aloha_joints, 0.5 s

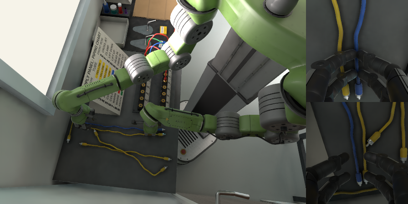R joints 10 12 67 16 43 -119 -7, 580 -274 868, -3 5 -100, 79 61 0, 22, tips 18 -19 146, 18 19 147, -18 19 146, -18 -19 146. L joints -45 -32 82 46 39 -118 136, 344 -66 816, 1 0 -100, -64 -77 -1, 0, tips 18 5 148, 18 -8 148, -18 -7 148, -18 9 148. Torso joints 707. Base. Camera 500 122 1776, -25 -30 -92, -81 59 3
[-0.792, -0.557, 1.434, 0.801, 0.687, -2.062, 2.366, 0.00, 0.018, 0.005, 0.148, 0.018, -0.008, 0.148, -0.018, -0.007, 0.148, -0.018, 0.009, 0.148, 0.172, 0.207, 1.165, 0.279, 0.749, -2.083, -0.121, 0.17, 0.018, -0.019, 0.146, 0.018, 0.019, 0.147, -0.018, 0.019, 0.146, -0.018, -0.019, 0.146, 0.707, 0.000, 0.000, 0.000]

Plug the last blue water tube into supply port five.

[-0.810, -0.605, 1.452, 0.827, 0.685, -2.057, 2.380, 0.00, 0.018, -0.032, 0.120, 0.018, 0.042, 0.105, -0.018, 0.041, 0.106, -0.018, -0.040, 0.106, 0.172, 0.204, 1.169, 0.280, 0.751, -2.086, -0.120, 0.17, 0.018, -0.019, 0.146, 0.018, 0.019, 0.147, -0.018, 0.019, 0.146, -0.018, -0.019, 0.146, 0.707, 0.000, 0.000, 0.000]
